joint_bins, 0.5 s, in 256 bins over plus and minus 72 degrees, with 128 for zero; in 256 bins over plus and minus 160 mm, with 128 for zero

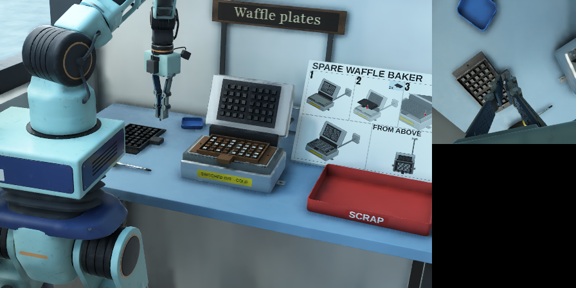R joints 22 59 34 81 -37 53 47, 611 -9 96, -1 0 -100, -42 -91 0, 8. Torso joints 431. Base. Camera -1012 -571 713, 90 22 -39, 25 -97 4

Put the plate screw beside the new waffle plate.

106 157 132 77 123 148 96 0 129 128 128 128
